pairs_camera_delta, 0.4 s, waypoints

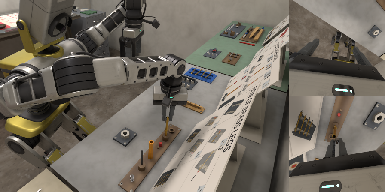R 83 77 708, -2 81 59, -100 -3 1, 13. L -43 -171 815, -2 81 59, -28 56 -78, 110. Base. Camera 562, 2 -81 -59

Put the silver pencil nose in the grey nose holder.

R: position x=-109 y=+12 z=-12 rotation rx=-0.1 ry=+1.8 rz=+1.8 grip=-5 | L: position x=+0 y=+0 z=+0 | base forward=+0 left=+0 turn_left=+0.0
